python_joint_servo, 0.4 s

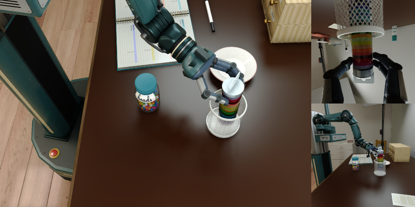R joints 74 -85 76 88 44 -59 -100, 615 -170 154, 84 -44 -33, 47 88 2, 39, tips 0 -28 122, 10 26 123, -10 25 123. Torso joints 792. Camera 569 -546 724, -17 48 -86, 97 23 -6
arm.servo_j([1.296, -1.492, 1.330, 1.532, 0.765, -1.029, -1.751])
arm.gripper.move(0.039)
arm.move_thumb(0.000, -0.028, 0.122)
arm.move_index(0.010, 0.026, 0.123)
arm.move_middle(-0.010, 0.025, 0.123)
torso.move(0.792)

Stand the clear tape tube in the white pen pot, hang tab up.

arm.servo_j([1.258, -1.451, 1.425, 1.469, 0.748, -1.049, -1.726])
arm.gripper.move(0.024)
arm.move_thumb(0.000, -0.012, 0.118)
arm.move_index(0.010, 0.013, 0.120)
arm.move_middle(-0.010, 0.014, 0.120)
